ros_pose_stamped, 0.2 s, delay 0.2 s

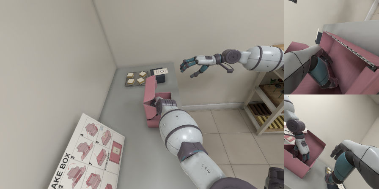R 693 -325 993, 67 24 -71, 61 36 70, 70, tips 21 13 153, 30 103 154, 6 103 154. L 847 -69 827, 56 16 -81, -26 97 1, 61, tips 22 -18 153, 29 -99 155, 6 -98 155. Base. Camera 532 406 1549, 44 -57 -69, -87 -47 -17
right_pose: {position: {x: 0.6934, y: -0.3254, z: 0.9926}, orientation: {x: 0.480, y: 0.789, z: 0.297, w: 0.242}}
right_gripper: {position: 0.0698}
right_thumb: {thumb_x: 0.0214, thumb_y: 0.0129, thumb_z: 0.1528}
right_index: {index_x: 0.0299, index_y: 0.1033, index_z: 0.1544}
right_middle: {middle_x: 0.0061, middle_y: 0.1029, middle_z: 0.1545}
left_pose: {position: {x: 0.8473, y: -0.0686, z: 0.8273}, orientation: {x: -0.124, y: 0.944, z: 0.043, w: 0.304}}
left_gripper: {position: 0.0608}
left_thumb: {thumb_x: 0.0217, thumb_y: -0.0176, thumb_z: 0.1530}
left_index: {index_x: 0.0294, index_y: -0.0990, index_z: 0.1548}
left_middle: {middle_x: 0.0061, middle_y: -0.0985, middle_z: 0.1546}
base: {forward: 0.0000, left: 0.0000, turn_left: 0.000}

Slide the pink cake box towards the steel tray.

right_pose: {position: {x: 0.6890, y: -0.3532, z: 0.9869}, orientation: {x: 0.474, y: 0.806, z: 0.260, w: 0.239}}
right_gripper: {position: 0.0697}
right_thumb: {thumb_x: 0.0215, thumb_y: 0.0128, thumb_z: 0.1528}
right_index: {index_x: 0.0298, index_y: 0.1034, index_z: 0.1544}
right_middle: {middle_x: 0.0063, middle_y: 0.1033, middle_z: 0.1544}
left_pose: {position: {x: 0.8922, y: -0.0460, z: 0.8293}, orientation: {x: -0.130, y: 0.943, z: 0.045, w: 0.304}}
left_gripper: {position: 0.0605}
left_thumb: {thumb_x: 0.0215, thumb_y: -0.0174, thumb_z: 0.1530}
left_index: {index_x: 0.0304, index_y: -0.0980, index_z: 0.1548}
left_middle: {middle_x: 0.0060, middle_y: -0.0989, middle_z: 0.1545}
